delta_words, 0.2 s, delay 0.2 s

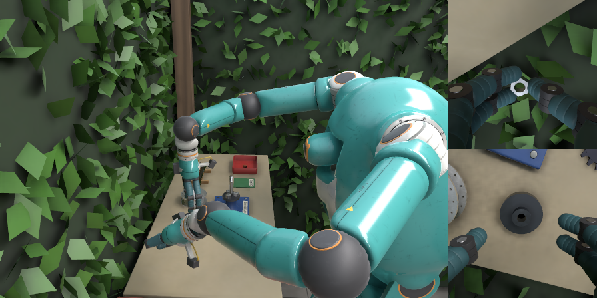R -106 577 971, 1 100 0, 31 -1 -95, 67, tips 0 -43 146, 12 41 146, -12 41 147. L -170 559 742, -63 61 48, -71 -22 -67, 6, tips 0 13 145, 12 -9 147, -12 -12 146. Base. Camera 652, 0 39 92, 100 1 0

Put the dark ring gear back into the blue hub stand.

R down 15 tipaway 0 open 1t500500500i500500500m500500500 L right 0 tipaway 0 close 6t500492497i500506497m500507497 B500500500
